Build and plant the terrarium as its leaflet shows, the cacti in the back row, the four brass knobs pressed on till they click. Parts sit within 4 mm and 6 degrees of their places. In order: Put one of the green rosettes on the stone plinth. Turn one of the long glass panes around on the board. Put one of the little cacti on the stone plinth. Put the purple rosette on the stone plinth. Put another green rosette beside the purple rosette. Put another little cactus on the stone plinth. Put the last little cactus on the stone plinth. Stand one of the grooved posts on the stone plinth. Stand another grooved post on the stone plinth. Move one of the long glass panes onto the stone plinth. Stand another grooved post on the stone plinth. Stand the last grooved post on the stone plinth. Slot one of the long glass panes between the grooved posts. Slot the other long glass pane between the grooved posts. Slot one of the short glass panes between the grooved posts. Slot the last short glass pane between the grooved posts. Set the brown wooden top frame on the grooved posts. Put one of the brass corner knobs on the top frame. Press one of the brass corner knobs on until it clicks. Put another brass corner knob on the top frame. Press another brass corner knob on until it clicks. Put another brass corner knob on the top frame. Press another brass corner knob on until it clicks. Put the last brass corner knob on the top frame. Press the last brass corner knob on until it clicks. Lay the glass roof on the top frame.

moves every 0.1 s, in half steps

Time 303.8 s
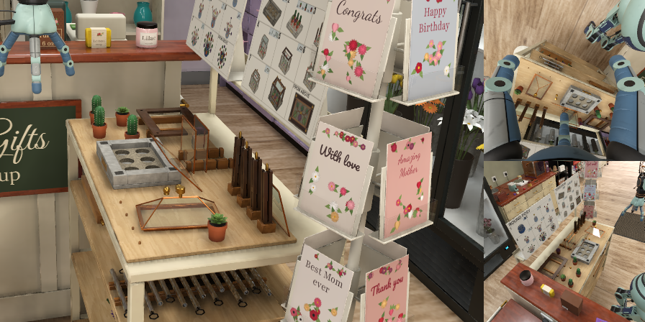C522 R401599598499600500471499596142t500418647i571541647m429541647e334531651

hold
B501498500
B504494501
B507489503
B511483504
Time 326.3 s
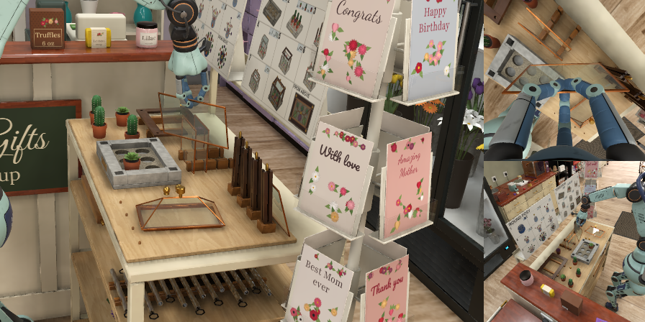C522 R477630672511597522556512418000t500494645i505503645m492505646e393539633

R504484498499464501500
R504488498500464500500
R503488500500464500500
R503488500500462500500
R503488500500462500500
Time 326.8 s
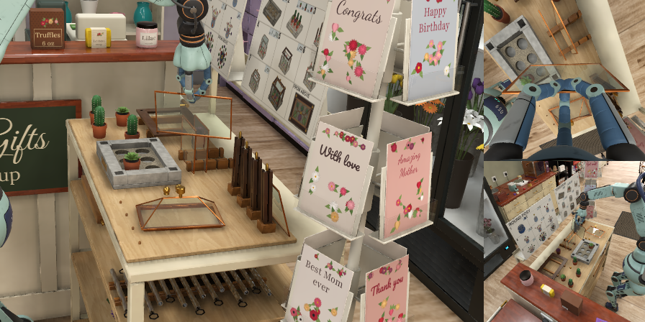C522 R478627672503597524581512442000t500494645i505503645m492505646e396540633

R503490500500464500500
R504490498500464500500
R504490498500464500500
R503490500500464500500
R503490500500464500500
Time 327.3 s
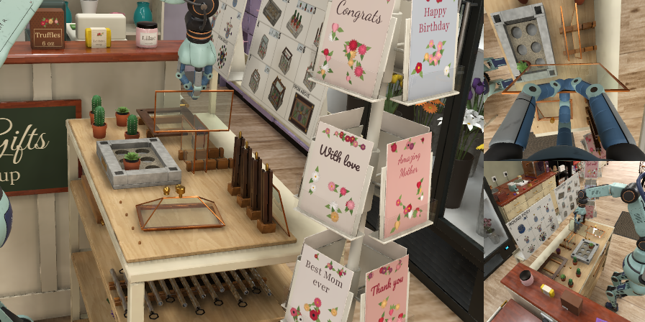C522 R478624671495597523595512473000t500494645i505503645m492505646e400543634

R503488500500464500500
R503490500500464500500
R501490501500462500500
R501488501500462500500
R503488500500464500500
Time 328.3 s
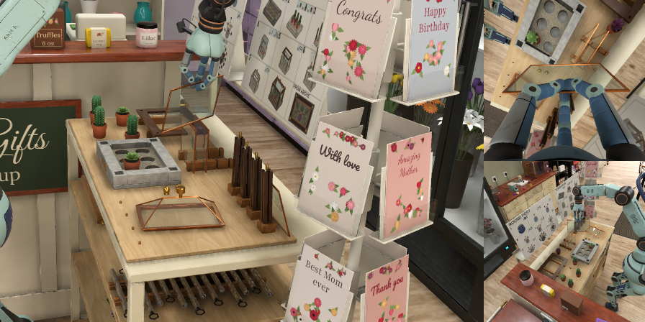C522 R479619671481597514591512540000t500494645i505503645m492505646e409549637

R501490501500464500500
R501490501500464500500
R501490501500464500500
R503492500500464500500
R503492500500462500500
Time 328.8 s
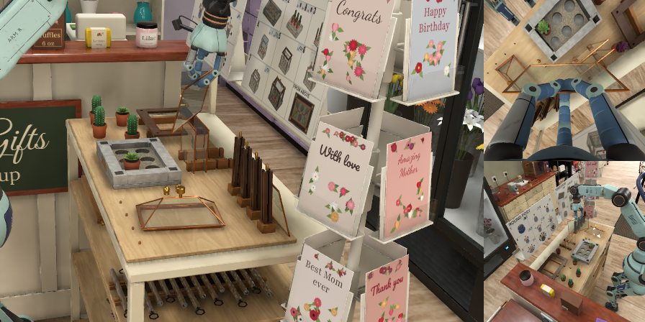C522 R480616671477597507572512569000t500494645i505503645m492505646e412552639

R501496501500462500500
R501498501500464500500
R501498501500464500500
R503500500499464499500
R503508500499462499500
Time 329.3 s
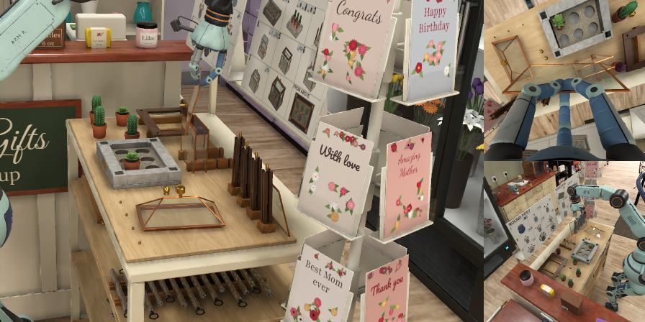C522 R480616671476597499544512589000t500494645i505503645m492505646e414555642

R501514501500462500500
R501524501499464501500
R501540501500466500500
R501568501500474500500
R500592500499486499500
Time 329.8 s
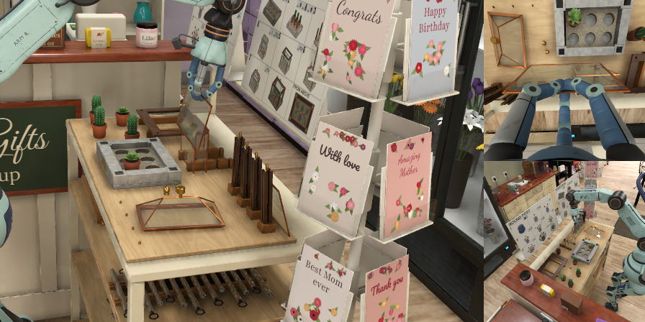C522 R481629671477597492516512598000t500494645i505503645m492505646e415557644

R500602500
R500590500
R499568499
R499544499
R500520500
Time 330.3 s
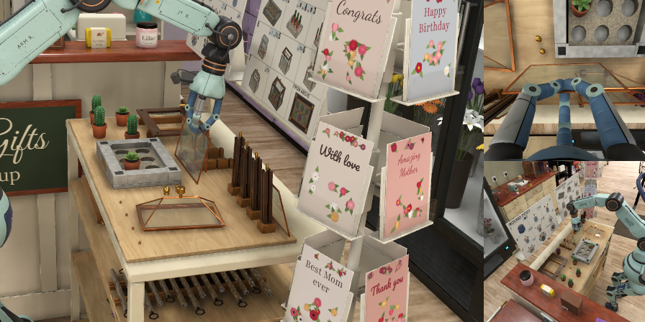C522 R481648671478597491515512598000t500494645i505503645m492505646e418560646

R500506500
hold
hold
hold
R501514496
R502528491499502501500
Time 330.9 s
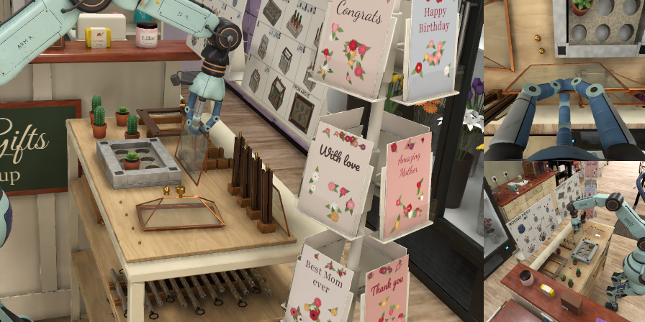C522 R481649671478597491516512598000t500494645i505503645m492505646e419561646

R502534491
R501528496
R500514500
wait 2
R500500500t500517490i479488484m522487484
Rt500506497i492496495m508495495
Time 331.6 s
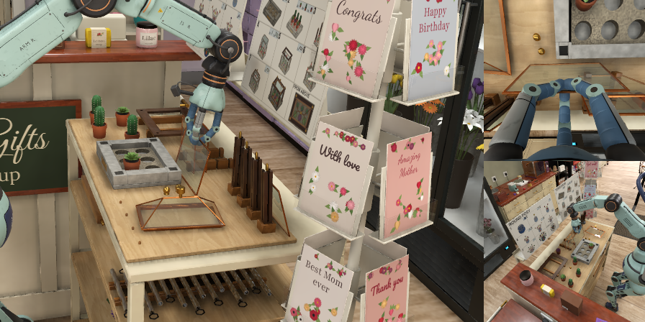C522 R481655670477597491516513598000t500494645i506503646m492505646e421563646

Rt500499500i501500500m499500500
Rt500497500i502502500m498501500
Rt500495500i504502500m497502500
Rt500489500i510506500m491505499
Ri510506500m489506499
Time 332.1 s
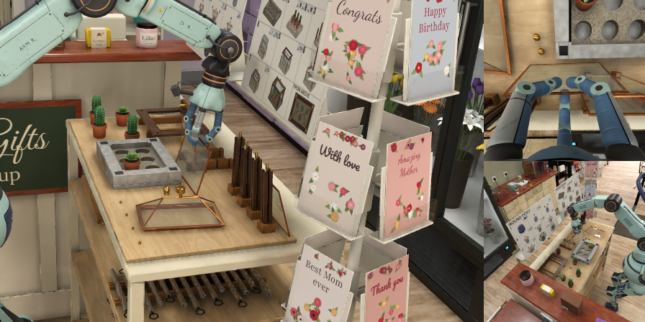C522 R481655670477597491516513598016t500484646i513507646m485510646e421563646

Rt500493501m494503500
Rt500497501i504503501
Rm501499501
Rt500499500
hold
Rm501499500
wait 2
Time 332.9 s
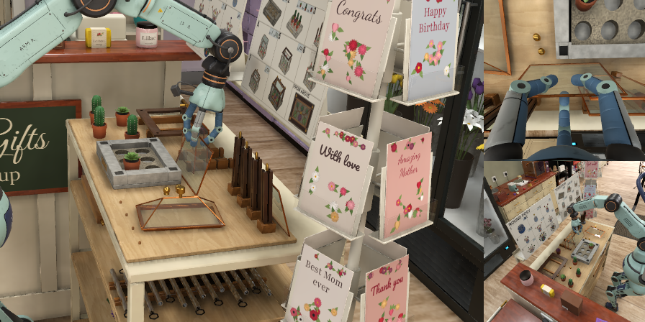C522 R481655670477597491516513598026t500479647i518510647m482511647e421563646

R504480501t500488500i510506500m490506500
R506460505t500485500i513507500m487508500
R491448516501502499500i511506500
R474446530
R446456549501500496500
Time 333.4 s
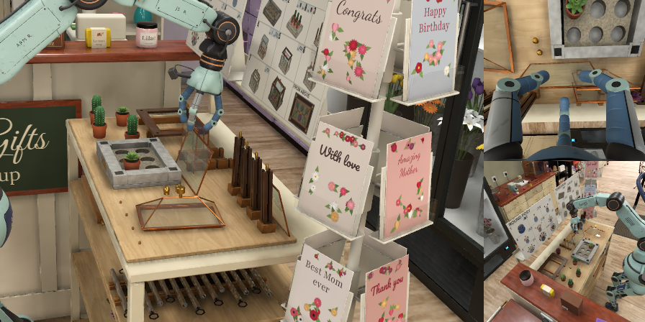C522 R478644674478597492517512598055t500465647i531517647m469518647e417559646

R429468565502500494500
R418474572502502494500
R417478573502502494500
R417482573504502493500
R417488573504502493500
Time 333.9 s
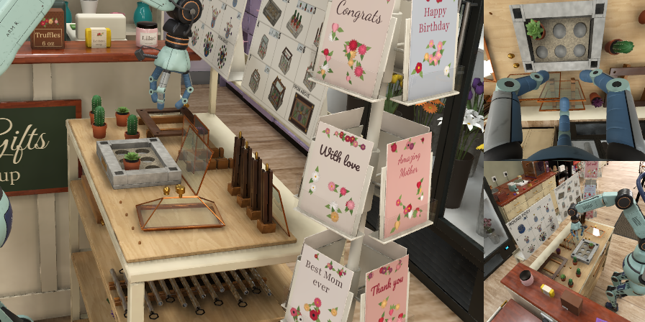C522 R456638694486599494519509598055t500464647i531518647m469518647e401548649

R415494572504502496500
R417502573504502496500
R417510573504502493500
R418516572504500493500
R419524567504500496500
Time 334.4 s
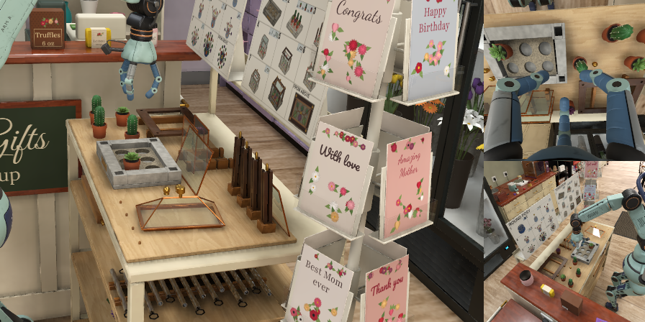C522 R434640713492600497521505598055t500464647i531518647m469518647e390543653

R418532569504502496500
R421536569502502494500
R421538569502502494500
R426538565504502496500
R431536559504500496500
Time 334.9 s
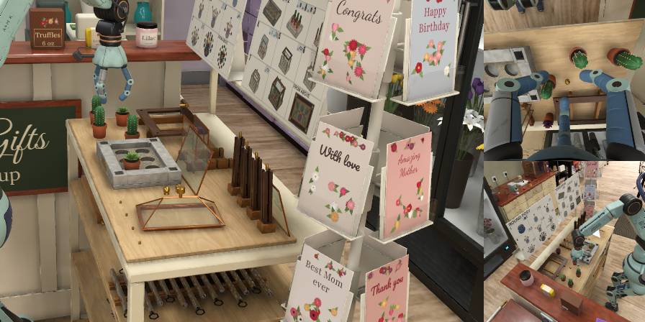C522 R413650731498600499523502597056t500464647i531518647m469518647e384545662

R446526546504500496500
R464518529
R482508514
hold
hold
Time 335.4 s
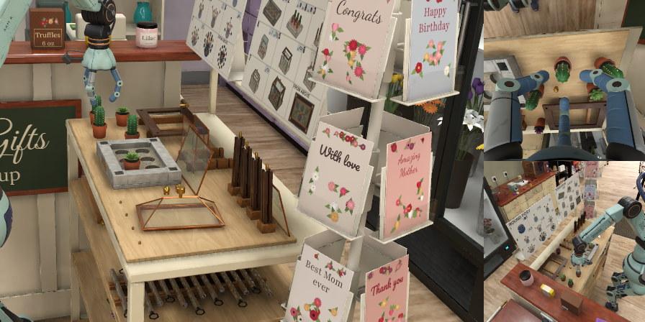C522 R407654737500600500523500597056t500464647i531518647m469518647e382546667

hold
hold
R501514496
R502530494
R502548494
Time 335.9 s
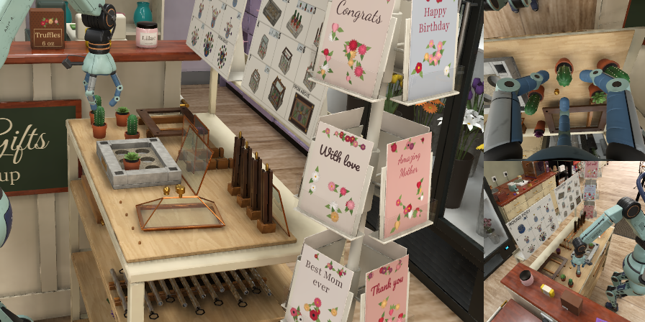C522 R407658736500600500523500597056t500464647i531518647m469518647e382547668

R501560499
R500560500
R500556500
R500542500
R500530500
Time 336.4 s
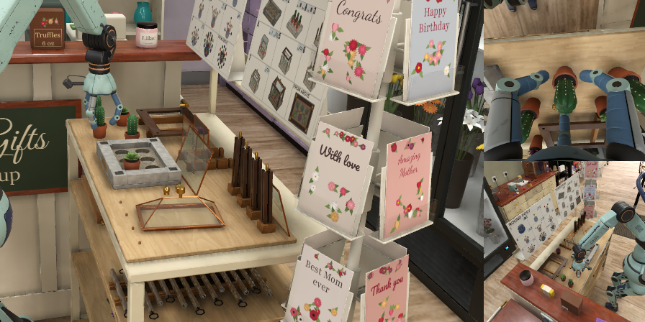C522 R407672736500600500523500597056t500464647i531518647m469518647e385553674

hold
R499504499
hold
R500500500
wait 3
Rt500505500i495497500m505497500
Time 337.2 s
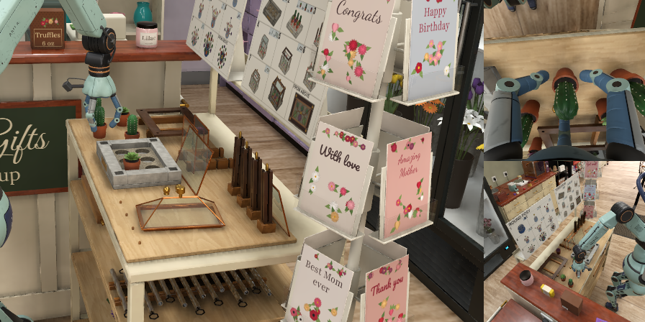C522 R407673736500600500523500597055t500465647i531518647m469518647e386553674

hold
Rt500505500i495497500m505497500
Rt500505500i495497500m505497500
Rt500505500i495497500m505497500
Rt500505500i499500500m505497500
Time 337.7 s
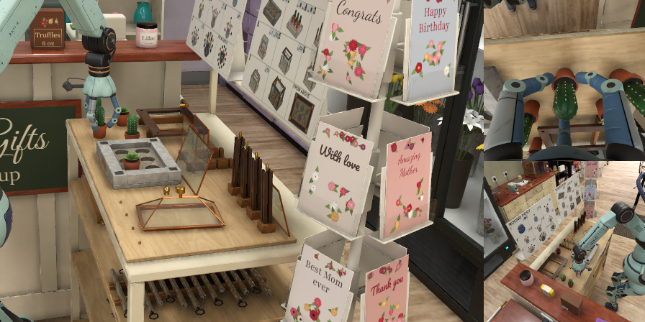C522 R407673736500600500523500597040t500473647i525514647m475514647e386553674

Rt500502500m501500499
Rt500504498i492496497m508496497
Rt500508496i486492494m512492494
Rt500509496i485492494m513492494
Ri487493495m513493495
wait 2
R500478500
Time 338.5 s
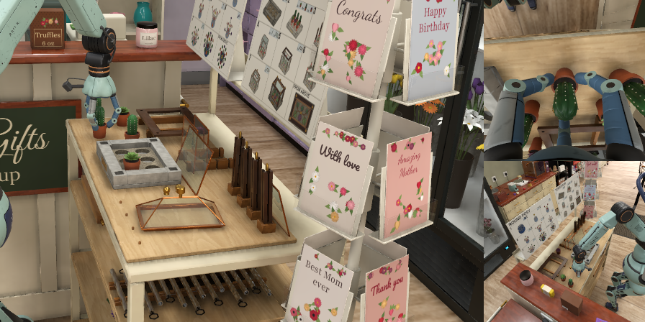C522 R407673736500600500523500597037t500474646i524513646m476513646e386553674

R500454500
R503428497
R508414488t500509497i487493495m514493495
R526424464t500511497i485492494m515492494
R546446439t500512496i483491493m517491493
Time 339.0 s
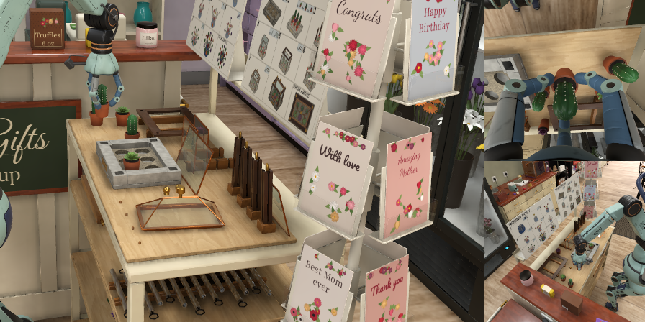C522 R411654730500600501523499597037t500474646i524513646m477513647e383546664

R559468421i482490492m518491492
R563484414t500512495
R561494413
R561498413
R564502412
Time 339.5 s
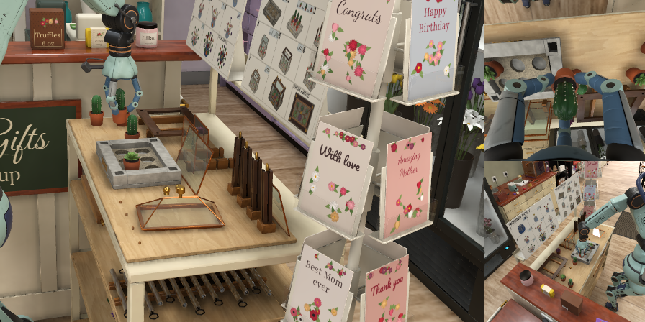C522 R427651707499600501523499597037t500474646i524513646m477514647e385540651

R564508412
R563514414
R563520414
R563526414497502497500
R561528415
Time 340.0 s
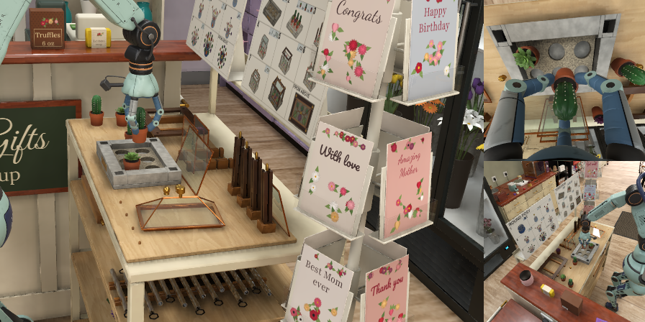C522 R444656684499600500523500597037t500474646i524513646m477514647e390539643

R559530418
R551530427
R535532451
R517530478
R505520494
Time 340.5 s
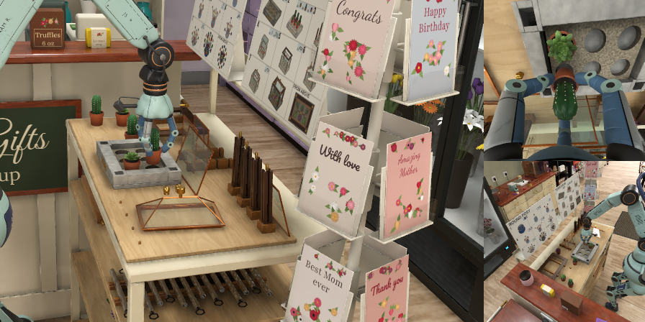C522 R454664671499600500523500597037t500474646i524513646m477514647e398543641

hold
hold
hold
hold
R500512500
R499524499
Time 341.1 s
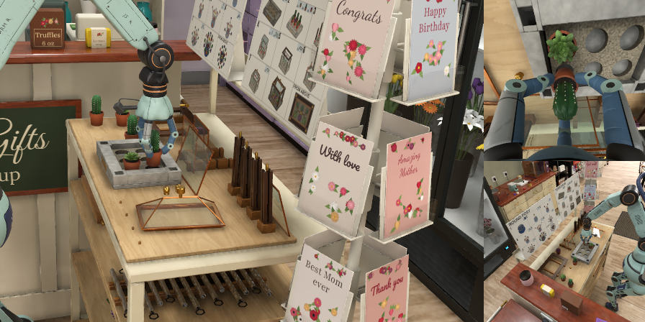C522 R454665671500600500523500597037t500474646i524513646m477514647e398543641

R499528499
R500524500
R500514500i482491492m517490492
hold
hold
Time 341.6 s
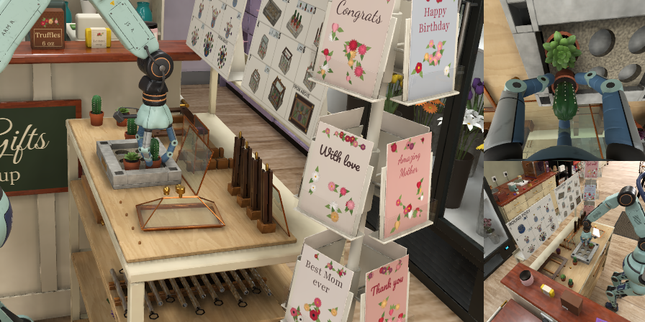C522 R454670670500600500523500597037t500474646i524513646m477513647e401545643

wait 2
Rt500506498i491495497m509495497
Rt500499500i499500500m501500500
Rt500498500i502501500m498501500
Rt500496500i503502500m497502500
Rt500493500i506504500m494504500
hold
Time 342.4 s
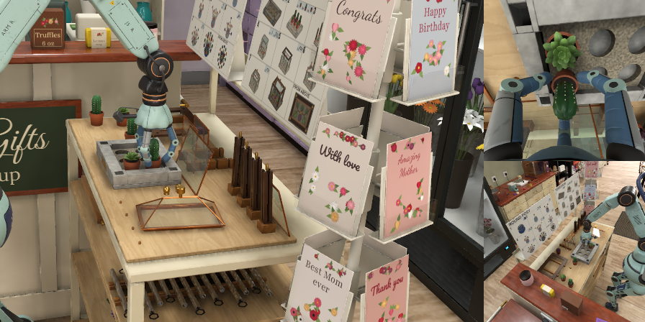C522 R454670670500600500524500597049t500468646i529516647m472517647e401545643

Rt500496500i503502500m497502500
hold
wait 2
R500482500t500499500i501501500m499500500
R500462500
R500444500
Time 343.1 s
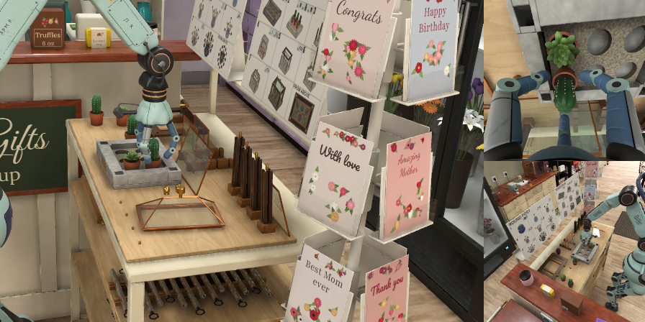C522 R454666670500600500524500597055t500465647i531518647m469518647e399544642

R501434501
R502430504
R502430510499498501500
R510440540500490500500
R517452574500482497500
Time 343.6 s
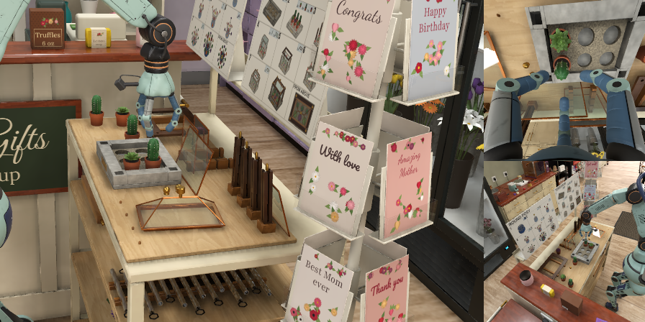C522 R455648674500600500521500598055t500464647i531518647m469518647e391539639

R521460591498478496500
R523464595501478496500
R523470595501478496500
R524480596501478496500
R525494599501478496500
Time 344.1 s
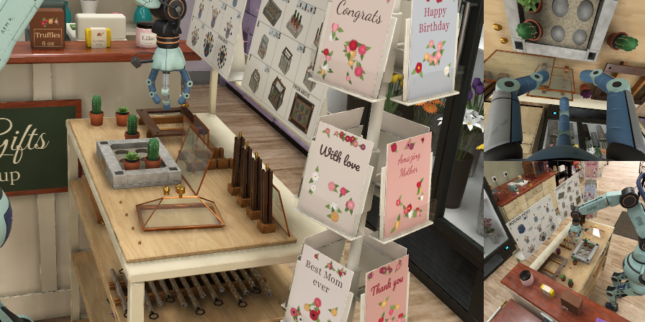C522 R461639700504600500500500600055t500464647i531518647m469518647e396545649

R525508599502478494500
R523522595502478494500
R523532595502478494500
R523538592504478496500
R521546588504480496500
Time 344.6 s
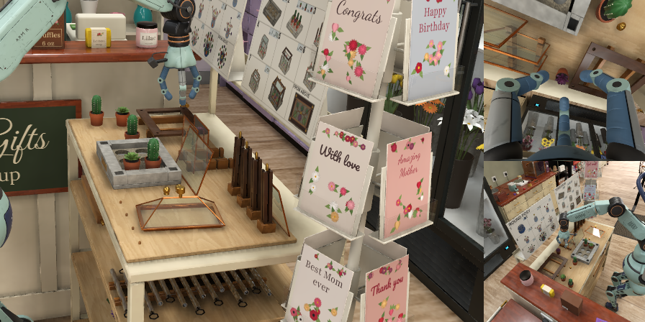C522 R467645726508600502479500598055t500464647i531518647m469518647e404559665

R517558566502486494500
R515568543501490496500
R528564511501494499500
R543550487
R545530479
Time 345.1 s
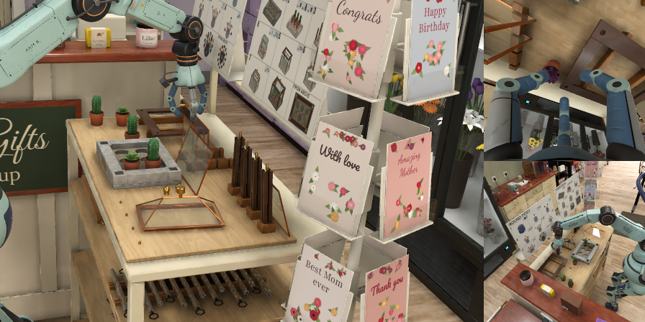C522 R475661735509600503471500596055t500464647i531518647m469518647e411572673

R534516482
R518508492
hold
hold
hold
hold
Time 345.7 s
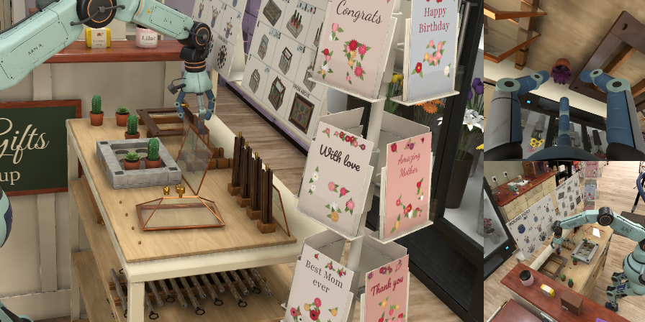C522 R479663732510599504471499596055t500464647i531518647m469518647e414575673

R501512496
R501524493
R502534494
R500538497
R500536500
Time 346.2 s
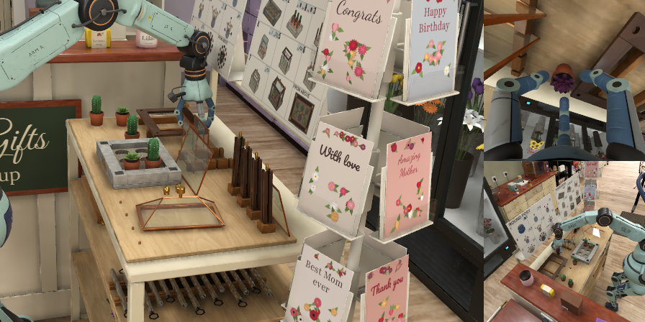C522 R480670731510599504471499596055t500464647i531518647m469518647e415577673

R500524500
R500512500
R500504500
hold
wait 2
Rt500505500i495497500m505497500
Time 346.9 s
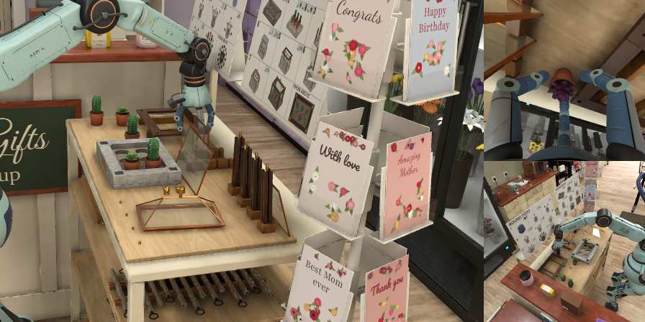C522 R480673731510599504471499596055t500464647i531518647m469518647e415578674

hold
Rt500505500i495497500m505497500
Rt500505500i495497499m501500499
Rt500505500i495497500
Rt500499500i496497500
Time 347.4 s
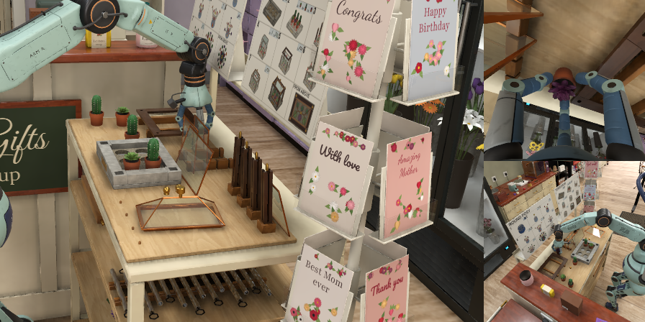C522 R480673731510599504471499596042t500472647i524514646m473516647e416578674

Rt500498500i496497500
Ri495497500m500499500
Rt500503499i497499499m502498499
Rt500508497i492496496m509495497
Rt500513496i486492493m515491495
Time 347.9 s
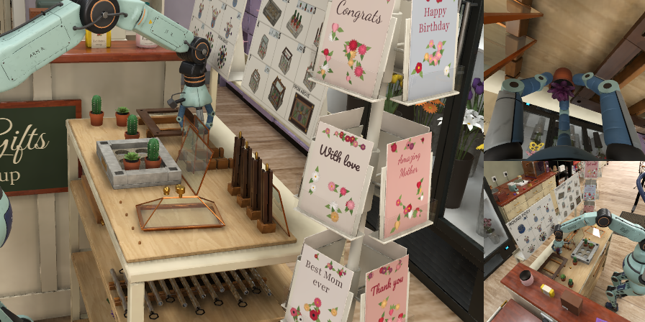C522 R480673731510599504471499596039t500471646i520512646m473516646e415578674

Rt500513495i485491492m517490493
hold
hold
R496482502
R489460504
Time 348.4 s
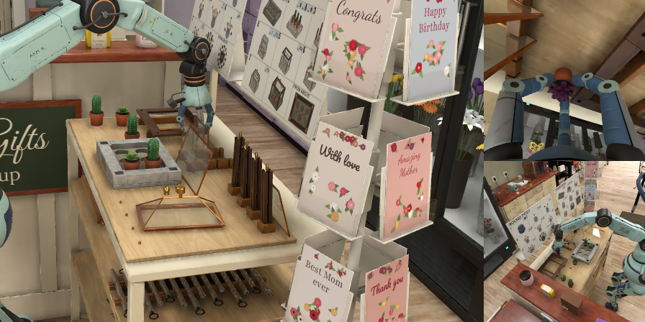C522 R479672732510599504471499596037t500472646i519511646m474515646e415577673

R476436509
R462424509500502500500
R446432492500506500500
R434452466500512500500
R431478442500516500500
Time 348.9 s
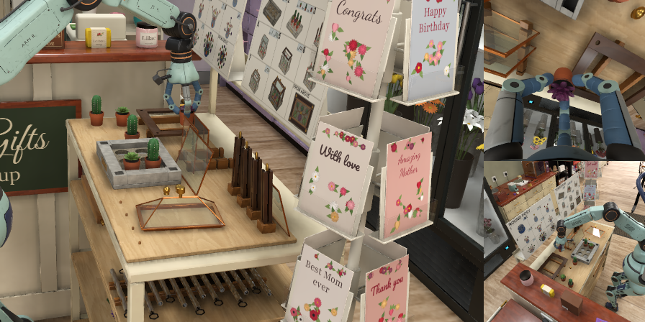C522 R468655729511599504476499597037t500472646i519511646m474515646e406562668

R432502429499518501500
R433514422499520501500
R435514419499522501500
R438514419499522501500
R441516416497522503500
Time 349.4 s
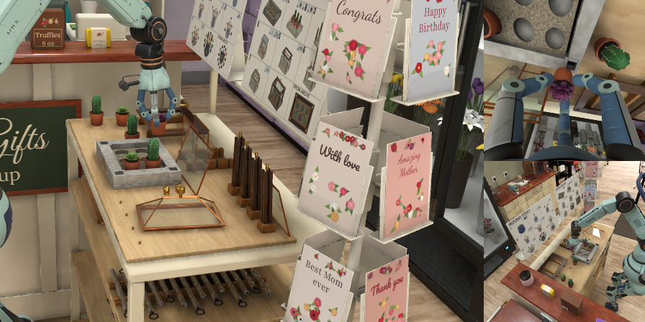C522 R450658709511599501494499600037t500472646i519511646m474515646e395547655

R445518414497524503500
R451518414499526501500
R455518415499526501500
R460516422499524501500
R469514441497518500500
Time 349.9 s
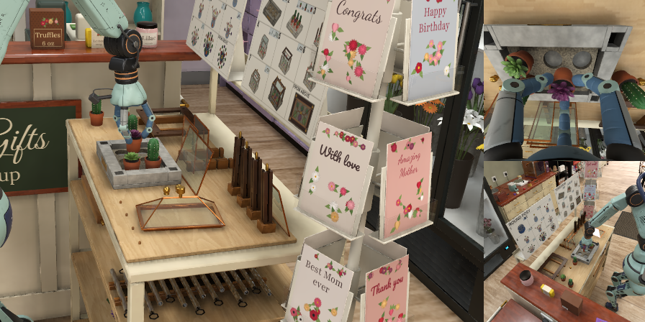C522 R437663686510599499517500598037t500472646i519511646m474515646e387539644

R481510462497512500500
R490504481
hold
hold
hold
Ri487491494
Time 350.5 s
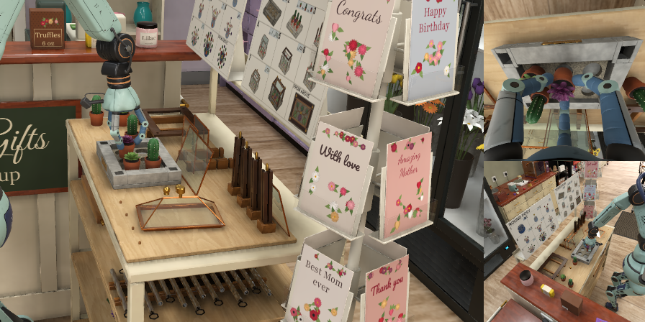C522 R434664680510599497523501597037t500472646i519511646m474515646e386538642

hold
hold
R503512500
R506524500
R504528501
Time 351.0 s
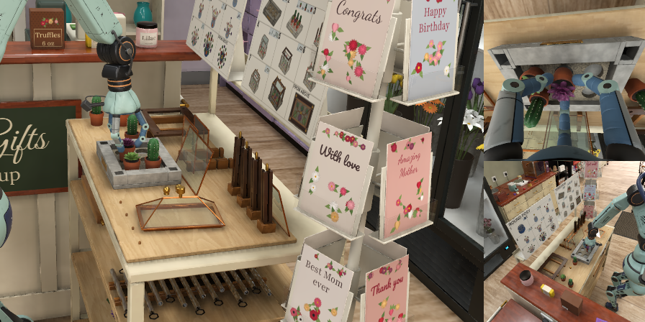C522 R435667680510599497523501597037t500472646i519511646m475515646e388539644

R501524501
R500514500
R500504500
hold
hold
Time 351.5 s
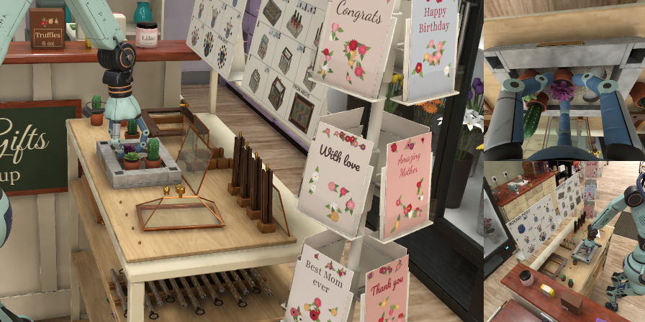C522 R435670680510599497522501597037t500472646i520511646m475515646e390540646

hold
Rt500506498i493496497m508494497
Rt500501500i499500500m501500500
Rt500498500i502501500m498501500
Rt500496500i503502500m497502500
Rt500494500i509506500m495503500
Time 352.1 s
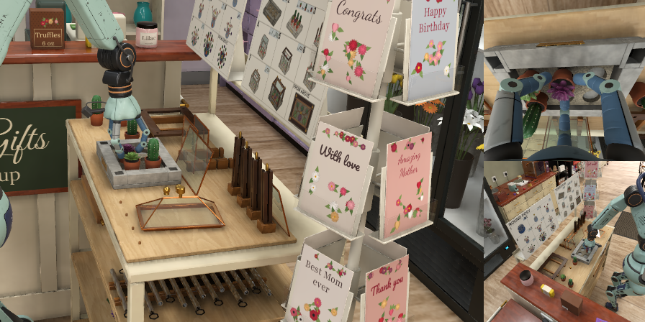C522 R435670681510599497522501597044t500468646i522513646m472517646e390540646

Rt500494500i509506500
Rt500498500m499500500
hold
Ri501500500
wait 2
R500480500t500499500i501501500m499500500
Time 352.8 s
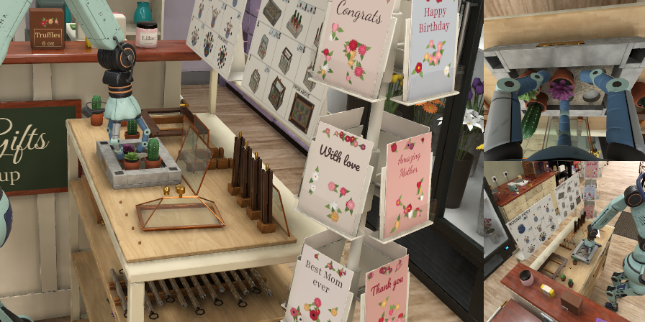C522 R435670681510599497522501597054t500465646i531517646m470518646e390540646

R500458503
R497444516501502501500
R492444536
R487452566500504503500
R484464590500506503500
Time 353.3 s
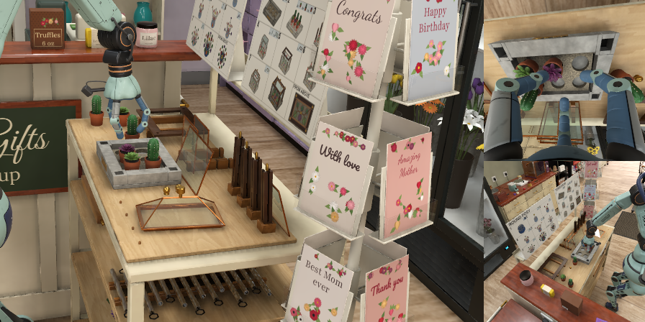C522 R433657688509600497524500597056t500464646i531518646m469518646e384537643

R482470602502506504500
R480472605502506504500
R481478603502506504500
R481486603502506504500
R480496605503506505500
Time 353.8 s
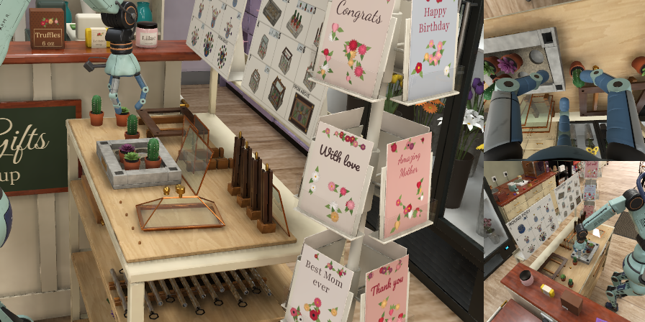C522 R428650716506600497530501595056t500464646i531518646m469518646e386542656

R480504605504506504500
R481514603503506503500
R481524603503506503500
R482534602504506504500
R482538599504506504500
